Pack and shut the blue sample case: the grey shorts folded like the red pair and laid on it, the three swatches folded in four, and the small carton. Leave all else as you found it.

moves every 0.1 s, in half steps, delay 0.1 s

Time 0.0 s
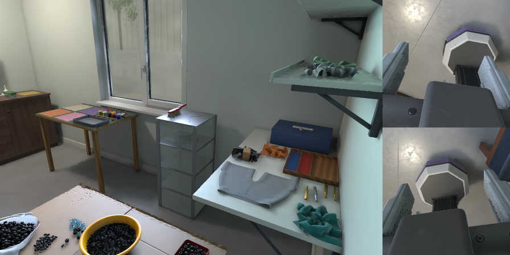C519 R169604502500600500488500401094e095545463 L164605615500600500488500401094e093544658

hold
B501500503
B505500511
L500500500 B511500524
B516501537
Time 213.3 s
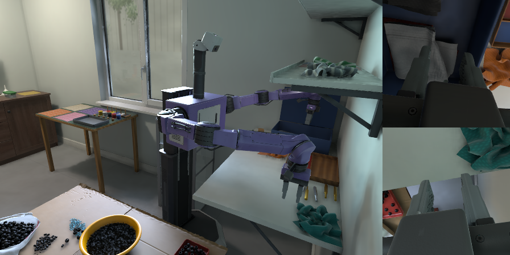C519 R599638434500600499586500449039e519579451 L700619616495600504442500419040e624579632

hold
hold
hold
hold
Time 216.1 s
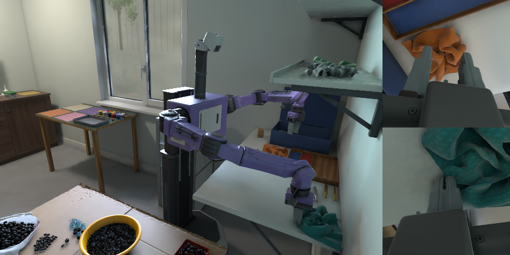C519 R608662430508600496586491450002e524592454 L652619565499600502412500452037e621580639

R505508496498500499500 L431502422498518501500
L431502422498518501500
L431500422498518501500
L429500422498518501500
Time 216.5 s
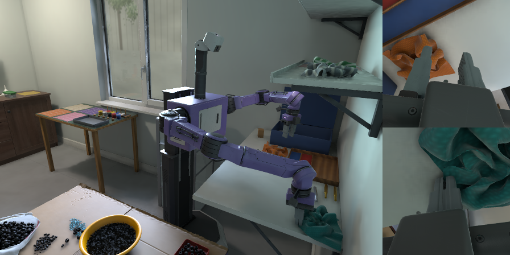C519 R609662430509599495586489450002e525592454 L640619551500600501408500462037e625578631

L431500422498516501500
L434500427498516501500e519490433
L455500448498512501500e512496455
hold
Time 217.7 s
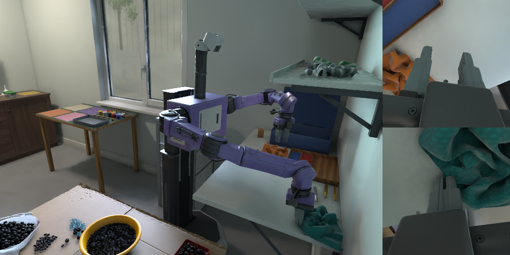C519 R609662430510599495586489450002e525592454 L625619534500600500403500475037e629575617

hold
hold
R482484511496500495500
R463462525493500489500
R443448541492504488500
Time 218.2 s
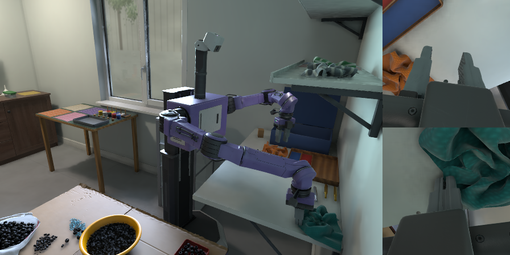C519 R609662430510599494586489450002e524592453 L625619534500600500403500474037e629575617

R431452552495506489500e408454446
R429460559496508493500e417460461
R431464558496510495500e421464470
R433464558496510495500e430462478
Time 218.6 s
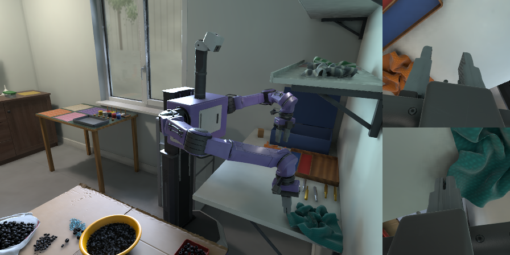C519 R598654438517598489583480448002e507583442 L625619534500600500403500474037e629575617

R431466557496510495500e435470483
R429472565499510496500
R427480574500512500500
R427486580501512502500
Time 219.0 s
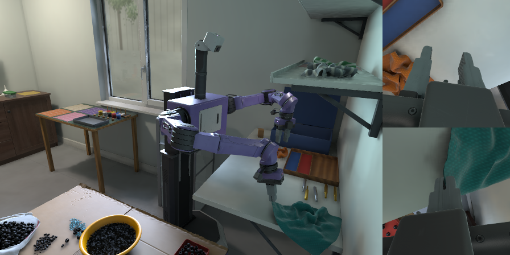C519 R586648448520597486579475444002e495577439 L625620534500600500403500474037e629575617

R427488582501514502500e464476497
R425488583501514502500e468480498
R429488580501514502500e475480501
R448492558e486484502
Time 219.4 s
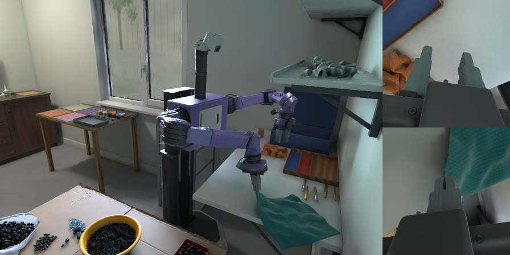C519 R574645462519597484574475438002e488572438 L625620534500600500403500474037e629575617

hold
hold
hold
R500500500
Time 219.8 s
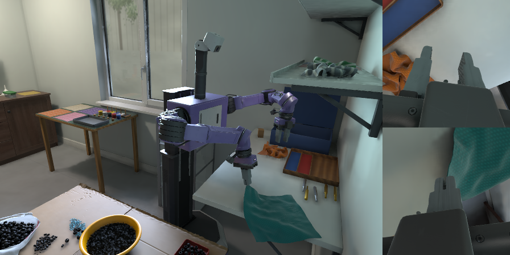C519 R567644469518597483572475435002e486570438 L625619534500600500403500474037e629575617

hold
hold
hold
hold
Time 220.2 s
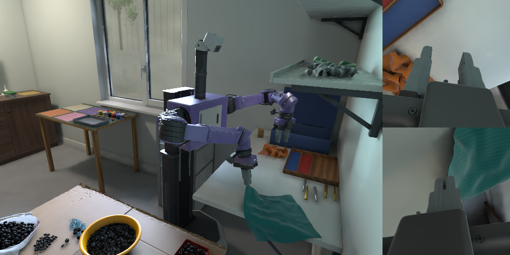C519 R567644469518597484572476435002e486570438 L625619534500600500403500474037e629575617

hold
hold
hold
R504500530502516501500 L497508497
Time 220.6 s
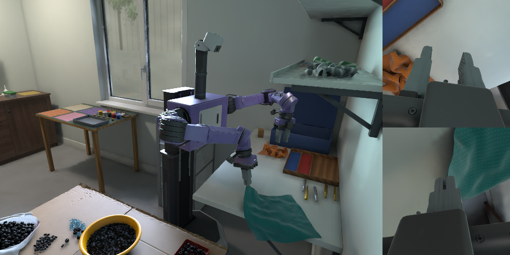C519 R567644469518597484572476435002e486570438 L625619534500600500403500474037e629575617

R511502561502530501500 L493516491
R517502584503540503500 L491522490500498500500
R519502590503540503500e590468533 L493522489
R518502588503542503500e587472538 L493522489
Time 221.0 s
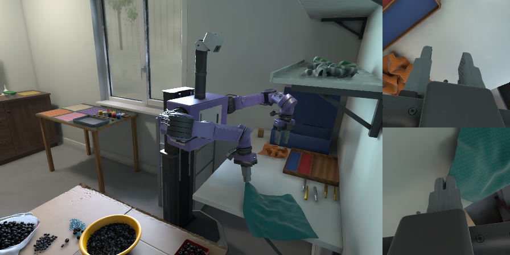C519 R568645477515597482563477425002e494566441 L624622533500600500403500474037e630575616

R516502587504540501500e583476544 L490520488
R513504584504536501500e575476546 L490522488
R508504583504528501500e567480546 L490522488500498500500
R506504583504524501500e563484547 L491522490
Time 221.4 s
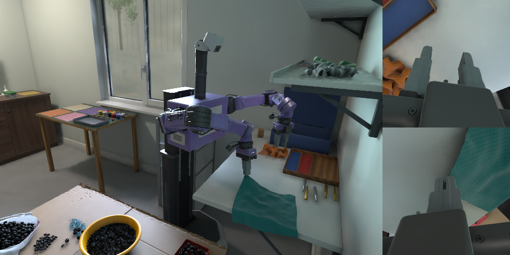C519 R571645493509598481543479412002e510561449 L623625531500600500404500474037e630576614

R506504581504522501500e556486545 L490520488
R506502581504522501500e555488549 L490520488
R505504579504520501500e554492552 L490522488
R497510578e546496545 L491522490500498500500
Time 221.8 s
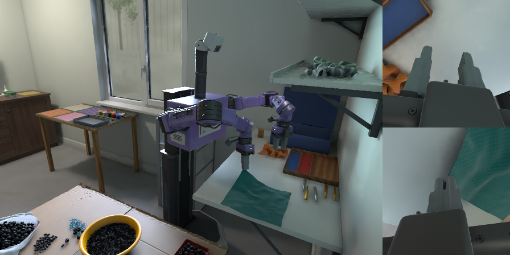C519 R572646507506598482530482406002e520559457 L621629529500600500404500473037e631577612

R489518574504504501500e540504539 L491522490
R482524571504496501500e537508535 L491522490
R480526570e537512535 L490522488498498501500
R479534566502494501500 L492520488
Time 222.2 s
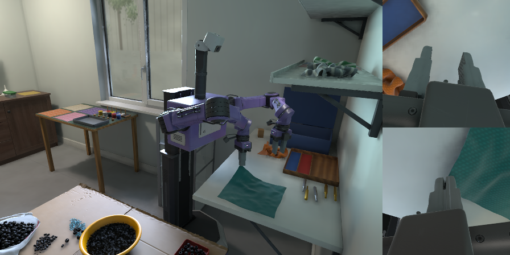C519 R571649521504599484525484405002e528559465 L620633527500600501404500472037e631579610

R478544562504496501500 L491520490
R477552558 L494514493
R479550551504498499500
R485534535502498499500
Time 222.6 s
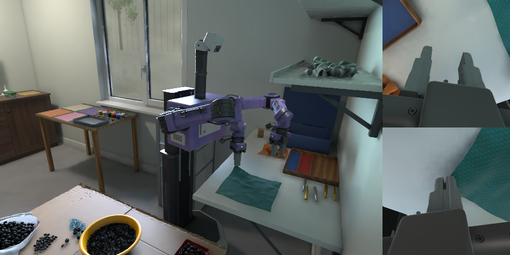C519 R567656532504599486528485405002e535562472 L618637525499600500404499471037e632580608

R493516519
R497504505e503512497
Re500508494
hold
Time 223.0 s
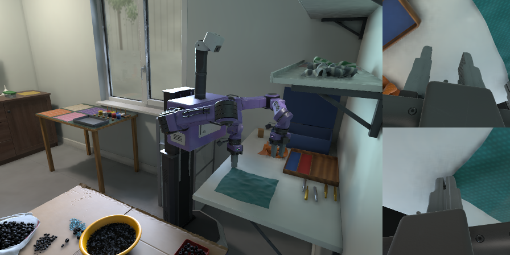C519 R565660537504599487529486405002e538564476 L618637525500600500404500471037e632580608

hold
hold
hold
hold
L498498501
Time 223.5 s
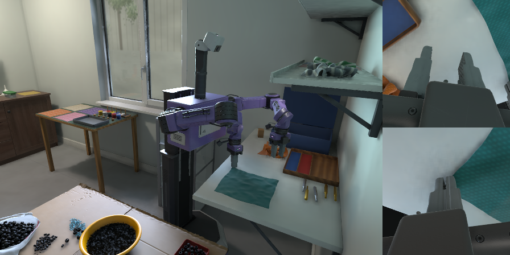C519 R565660537504599487529486405002e538565475 L618637525500600500404500471037e632580608

hold
hold
hold
L495524474
L492548450499502502497
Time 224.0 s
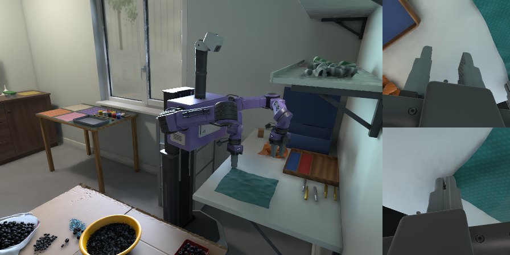C519 R565660537504599487529486405002e538565475 L618637525500600500404500471037e632580608

L489568430499504504500e504534432
L490570426498504507500e501542429
L488570427498504507500e497542428
L488568433497504505500e492540434
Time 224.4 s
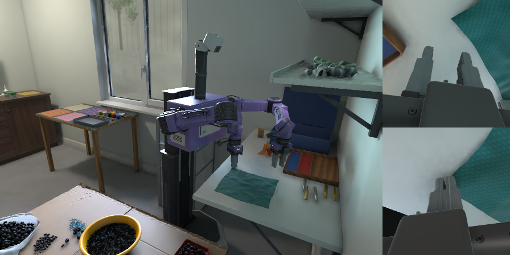C519 R565660537504599487529486405002e538565475 L617648513497600500404497473034e632584598

L492570455e493538452
L496566476e494538477
L498552494e498526492
L500528500e499516502
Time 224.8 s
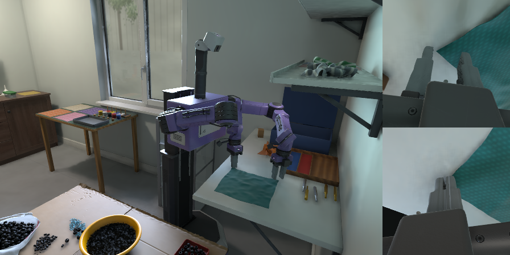C519 R565660537504599487529486405002e538565475 L615660506495600499403495474034e631591588

L500516500
L498510501500500500491
L496508499501500502500
L491504498499500504493
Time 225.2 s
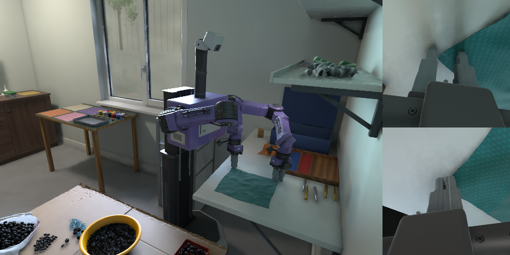C519 R565660537504599487529486405002e538564475 L616663506495600499403495474026e631593588

L489504497
L487504497499500504492
L484504496499500504500
L487504497499500504495
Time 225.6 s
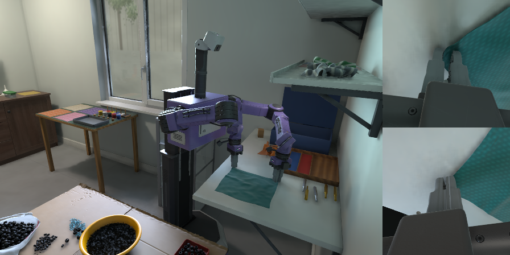C519 R565660537504599487529486405002e538564475 L614663506493600498404493474011e631593588

L487504497500500506494
L489506499500500506500
L491506498499500504500
hold
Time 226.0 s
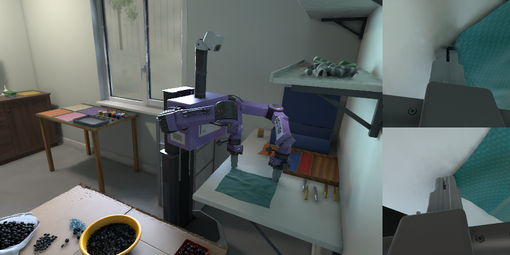C519 R565660537504599487529486405002e538564475 L612663505490599498404490474002e631594588

hold
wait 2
R501476496504512501500 L497478497502488499500
R497452490507524502500 L495452491504476499500
R493434481509534502500e459460466 L490430480506466498500e499460480
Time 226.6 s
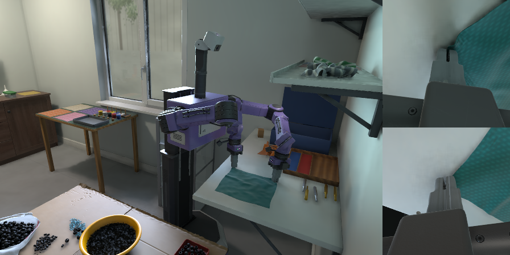C519 R565660537504599487527487405002e538564475 L612662505490599497404490473002e631593588

R485432475509536502500e454462463 L485430475506464498500
R480436464509536502500e446466455 L481436468506464498500
R476440457507536504500e442464454 L479442460506464498500
R471448448508536506500e434468450 L474450451504464499500
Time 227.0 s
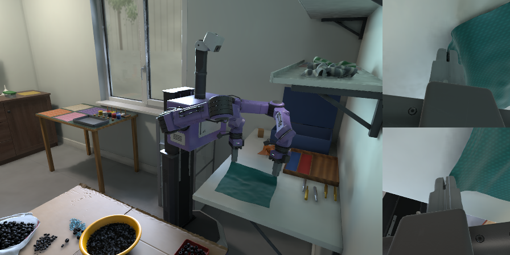C519 R563648533501600492507492401002e530557468 L610650501492600498412492453002e630586584

R468454443508538506500e428472449 L470456444503464497500
R463462435507538502500e419476448 L466462439503464497500
R460470430504536501500e413480449 L463468435503464497500
R457478427502536499500e409486450 L460476432504464499500
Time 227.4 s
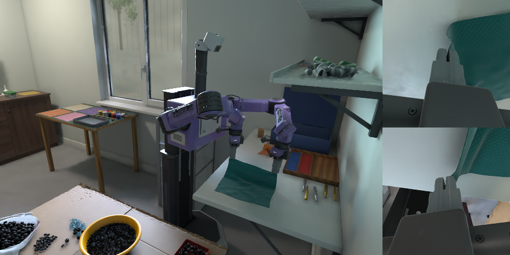C519 R558639523497600498484497401002e517552459 L605642492493600499425494435002e627580573

R456486423502536499500e406494453 L459484428503464497500
R456496423502536499500e405502456 L459496428503464497500
R455506421502536499500e404510460 L459504428503464497500
R456516425502536501500e409518465 L460512430503464497500
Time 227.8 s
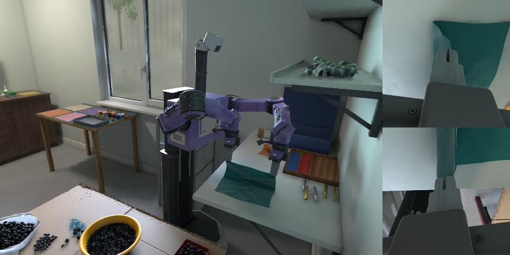C519 R551636509498600500463499407002e500550450 L598639479495600501441497419002e619576560

R459524426502536501500e412524468 L462518432501464498500
R462532432502536501500e420530472 L463528435501464498500
R463540435502536499500 L466536439501464496500
R468546443502536499500 L471544446501464496500
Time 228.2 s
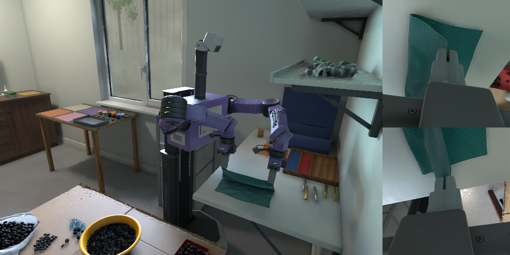C519 R543640496498600503443501418002e484554444 L591642467496600502460500408002e609577548

R471552448502536501500 L474548451501464496500
R476558457502538501500 L479554460501464498500
R482564466502538501500e475542486 L483558467501464498500
R487568477502536501500e490540486 L488562478501464496500
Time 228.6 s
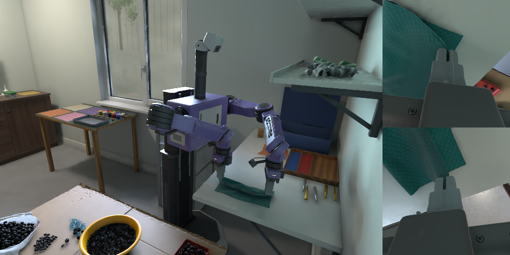C519 R538649486499600505426503433002e474561441 L586650458497600503482502402002e598582538

R491566484504534501500 L492558486501466496500
R494546493502524501500 L496542493
R499522496 L501520498499488498500
hold
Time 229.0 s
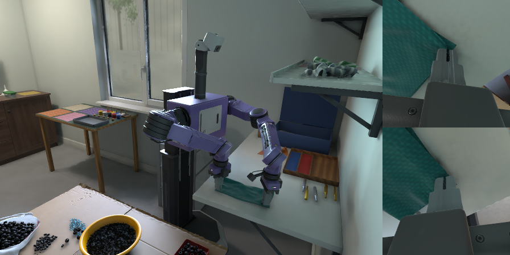C519 R536660483499600508414503450002e473567439 L584660455499600504502504400002e591588534

hold
hold
hold
hold
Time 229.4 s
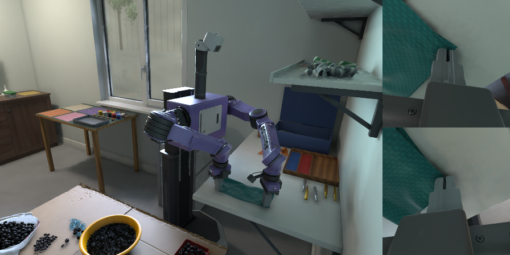C519 R536661483499600507413503451002e473567439 L585661454499600503504503400002e591588534

R498500501500500500507 L501500498498500501507
R496500499502500499513 L500502494496500499513
R493500496 L502502491
R490500494502500501520 L502502491496500499507
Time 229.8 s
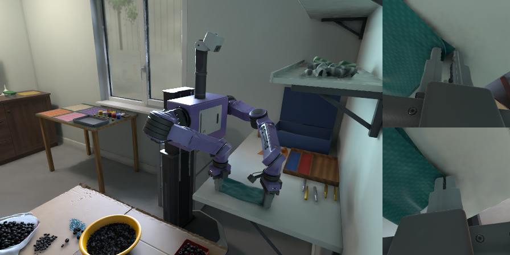C519 R536661482499600508413503451002e473567439 L585661454499600502504502400015e591588534

R490502494502500501500 L502500491496500499500
R490502494 L501502489493500498500
R485502492501500502500 L504502484487500497500
R478500489499500504500 L504502478482500497500e517498510
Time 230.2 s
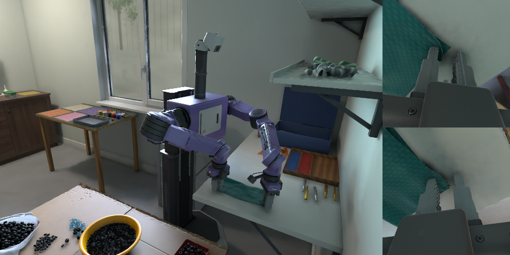C519 R534661481499600509413504451022e470568439 L585661452500600500504500400022e591588534

R472500487498500507500 L505500474478500496500e525500514
R473498485496500507504 L501498475479500498504e522498511
R478484487 L502482479485500498500
R485466492499498502504 L502466485492502500504
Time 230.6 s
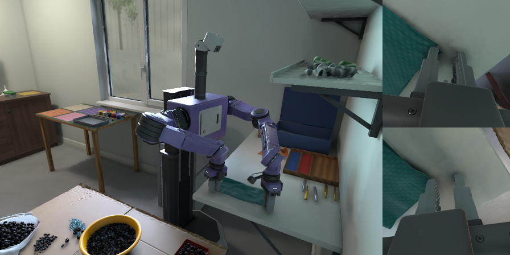C519 R530661479496600508413500451026e466569439 L586661448502599488504488401026e594588536

R491454496 L501452489
R493452496 L500452494500500500500
R496466499 L501466496
hold
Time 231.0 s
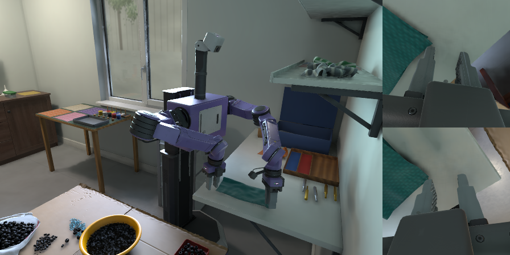C519 R528654478495600508413499450030e460567441 L586654446502599484503484401030e594584536

hold
L500500500
hold
R498498494499502498500 L499498502500502500500
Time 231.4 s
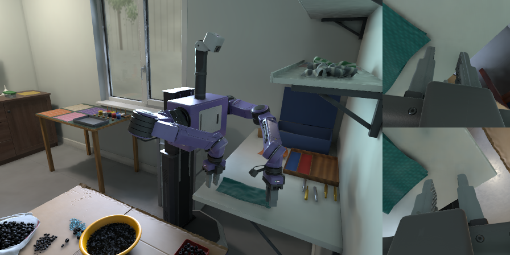C519 R527652478495600508413499450030e459566441 L586652445503599485503485401030e594583536

R497480468495508497500 L493492512502514499500
R498460438490516494503e439522513 L488484524504526499500
R497446416488520493500e426526518 L482478534506534498500
R494444410488522493500e433532521 L481476536508538498503
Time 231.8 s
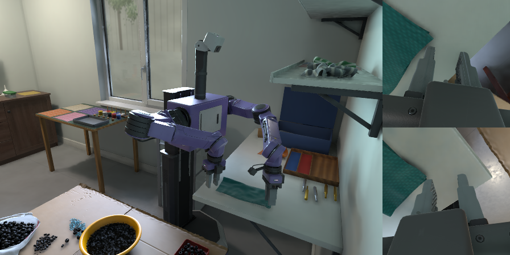C519 R527649473497600505411500454031e454568442 L585651447502599486496486401030e596582537

R491456409491522496500 L481476536508538498500
R490468410496522499500 L481478536508538498500e520488513
R487476408498520501500 L483478536508538498500e521492515
R488480412498518501500 L483478536508538500500
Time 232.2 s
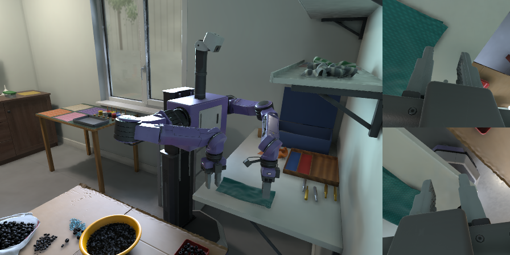C519 R526641457500600500406501466033e443573446 L582647454501599489474490404033e600578540

R492486440498512501500 L483478536508538500500
R496494470 L481476536508538498500
L482478538508538498503
R500498500 L482478538508538498500
